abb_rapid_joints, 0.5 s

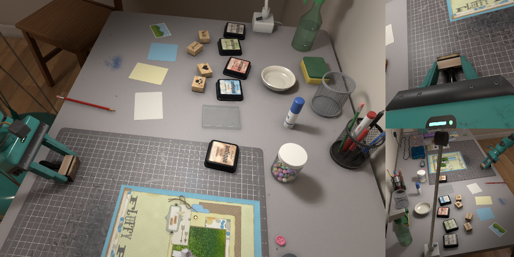R joints 22 -3 29 29 58 -18 -1, 530 -368 24, 67 1 -74, 2 -100 0, 50. Torso joints 725. Camera 824 -675 592, -3 62 -78, 99 10 4
MoveAbsJ [22.5,-3.2,28.9,29.3,57.5,-17.8,-1.0], vmax, fine, tool0;
g_MoveTo 50.3;
Set_torso [725.1];

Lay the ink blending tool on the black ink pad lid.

MoveAbsJ [24.4,-2.8,29.1,30.0,58.1,-18.5,-0.1], vmax, fine, tool0;
g_MoveTo 40.3;
